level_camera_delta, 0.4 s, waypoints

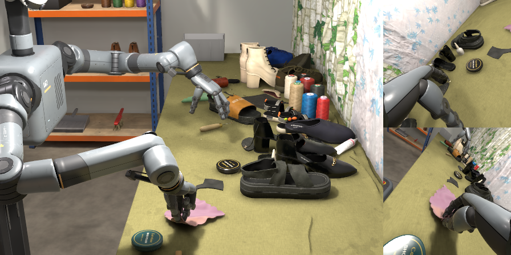R -49 757 1266, 0 100 -2, 45 2 89, 0, tips 17 48 122, 25 64 124, 6 59 124, -14 43 56. L 46 662 1797, -1 100 0, -92 -1 40, 96, tips 17 13 122, 29 -106 123, 6 -107 125, -13 -40 66. Camera 1538, -1 37 93, 100 2 0

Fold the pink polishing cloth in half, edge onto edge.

R533464526495521503500t504526485i499487496m500485493r500500500 L500500501500500500500t500500500i500501500m500500500r500500500
